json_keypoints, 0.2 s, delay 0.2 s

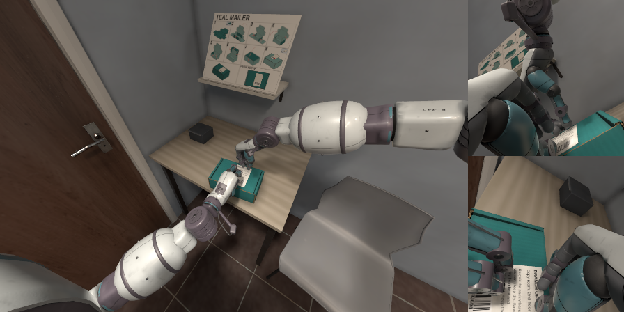R 708 122 878, -2 -12 -99, 54 84 -11, 8, tips 22 44 153, 30 72 155, 6 72 154. L 615 142 879, 79 -8 -61, -61 6 -79, 11, tips 22 -44 152, 30 -75 155, 6 -76 155. Base. Head 18 44. Camera 201 24 1427, 69 22 -69, 30 -95 0
{"right": {"points": [709.7, 135.9, 997.2, 700.2, 110.1, 879.6, 715.0, 133.3, 876.5], "thumb": [21.5, 44.0, 153.1], "index": [29.6, 72.4, 154.6], "middle": [6.2, 71.9, 154.5]}, "left": {"points": [521.1, 151.7, 952.3, 606.0, 142.7, 866.6, 624.9, 140.9, 891.0], "thumb": [21.8, -44.3, 152.0], "index": [29.6, -75.3, 154.5], "middle": [6.0, -75.9, 154.6]}, "base": [0.0, 0.0, 0.000], "head": [0.306, 0.764]}

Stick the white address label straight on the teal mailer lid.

{"right": {"points": [713.4, 130.5, 1027.3, 696.8, 93.9, 911.2, 725.4, 137.7, 905.2], "thumb": [21.4, 31.7, 153.1], "index": [29.3, 91.9, 155.3], "middle": [6.2, 83.8, 154.4]}, "left": {"points": [520.9, 158.5, 981.3, 590.0, 151.2, 875.6, 639.2, 146.4, 938.3], "thumb": [20.5, -3.6, 152.7], "index": [29.6, -88.2, 154.5], "middle": [6.0, -87.8, 154.6]}, "base": [-0.1, 0.0, 0.000]}
